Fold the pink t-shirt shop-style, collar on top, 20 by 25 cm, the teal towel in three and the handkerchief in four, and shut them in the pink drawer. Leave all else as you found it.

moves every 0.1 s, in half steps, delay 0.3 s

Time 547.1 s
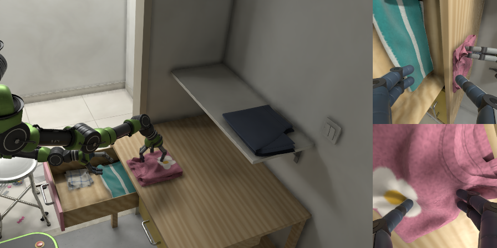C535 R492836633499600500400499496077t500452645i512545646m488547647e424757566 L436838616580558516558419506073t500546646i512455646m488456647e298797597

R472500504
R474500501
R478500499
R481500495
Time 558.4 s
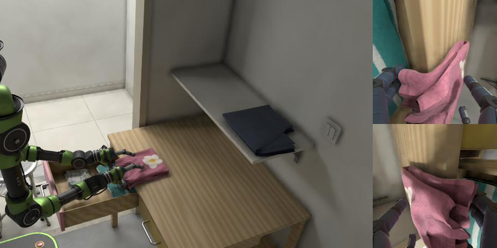C535 R474841604570550550459587471100t500441646i512558647m488558647e378801505 L461842630584549524549413509105t500561646i512439647m488440647e325801600

R494494498t500501500i500499500m500500499 L494494498t500496500i500504500m500504500
R494494498t500508500i500494500m500494500 L494494498t500498500i500502500m500501500
R492494497t500503500i500497500m500498500 L492494497t500489501i500508501m500508501
R494494495t500504500i500495500m500495500 L492494497t500496500i500504500m500504500
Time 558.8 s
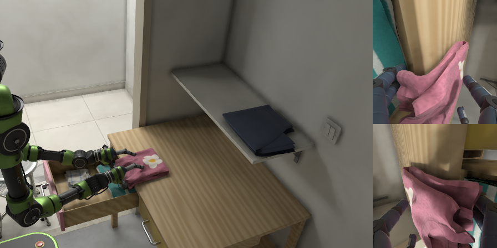C535 R475841604570550550459586471095t500444646i512556647m488556647e379801506 L461842630584550524549413509101t500559646i512442647m488441647e326801600

R494494495i500499500m500499500 L492494497t500497499i500504499
R494494495t500507500i500495500m500495500 L492494497t500498499i500503499m500502499
R491496496t500503500i500497500m500497500 L491494496t500497500i500504500m500503500
R491496496t500504500i500495500m500495500 L489492494t500495500i500506500m500504500
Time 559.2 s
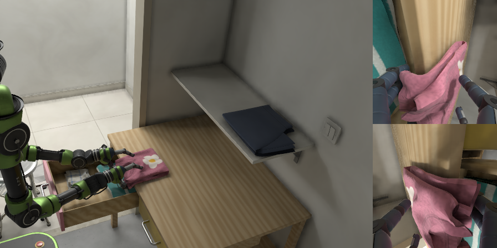C535 R474840604570550550459586471086t500448646i512551647m488552647e378801505 L460841629584549524549413509088t500552646i512447647m488447647e324801600

R489494494i500496500m500495500 L488492496t500495500m500504500
R490494493t500505500m500497500 L488494496t500496500i500505500m500504500
R492496494t500503500i500497500m500497500 L491494496t500496500i500504500m500504500
R494496495t500504500i500496500m500496500 L491494496501502498500t500495500i500505500m500504500
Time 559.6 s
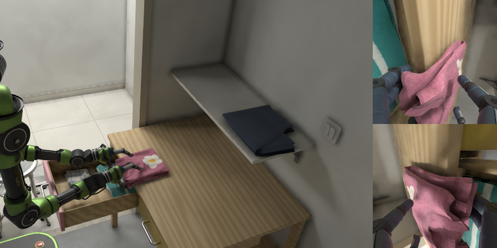C535 R473840603570550550459587471078t500453646i512547647m488548647e377801504 L458840629584549524549413509081t500549646i512452647m488450647e323801600

R492496497t500512498i500490499m500490499 L492494497i500504500m500504500
R492496497t500504500i500495500m500495500 L491494498t500495500i500505500m500504500
R494496495t500502500 L494494498i500504500m500505500
R495494496t500505500i500494500m500495500 L494494498t500495500i500505500m500505500
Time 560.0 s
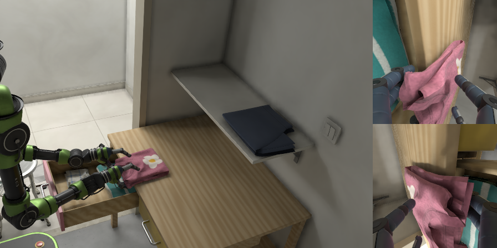C535 R471839602570550550459586471069t500457646i512543647m488544647e376801502 L457839628584549524549413509071t500544646i512457646m488454647e321801599

R495494496 L494494498m500505500
R494494498t500507499i500494499m500494499 L494494498t500495500i500505500m500505500
R494496498t500506499i500494499m500495499 L494494498m500505500
R492496497t500506500i500494500m500494500 L495494496t500495500i500505500m500505500
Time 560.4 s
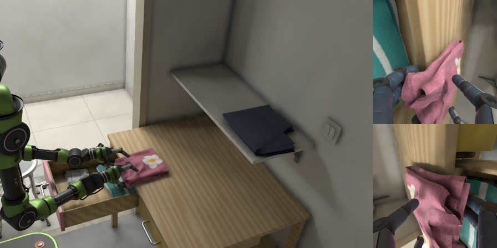C535 R470838601570550550459586471056t500465645i512537646m488537646e375801501 L456838628584549523548413509061t500539646i512462646m488460647e319801599

R494494495t500506500i500493500m500494500 L495494496i500504500m500505500
R494494495i500494500 L494494498t500495500i500505500m500505500
R495496496t500505499i500494499m500495499 L494496498t500496500i500504500m500506500
R495496496t500506498i500493499m500494499 L494496498498500499500t500495500i500505500m500506500
